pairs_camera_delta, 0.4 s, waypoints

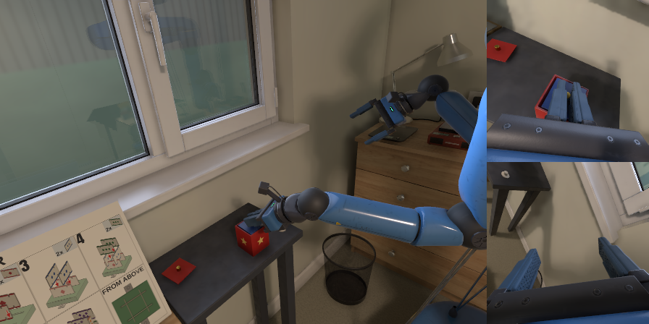R 398 -114 924, -69 46 56, -36 -89 28, 94. L 22 169 804, -64 32 70, 53 -47 70, 11. Base. Camera 593, -11 -90 -42

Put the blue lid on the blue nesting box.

R: position x=+0 y=-1 z=+0 rotation rx=-0.1 ry=+0.4 rz=-0.5 | L: position x=+1 y=+8 z=+2 rotation rx=-1.2 ry=+0.1 rz=+0.2 grip=-2 | base forward=+0 left=+0 turn_left=+0.0
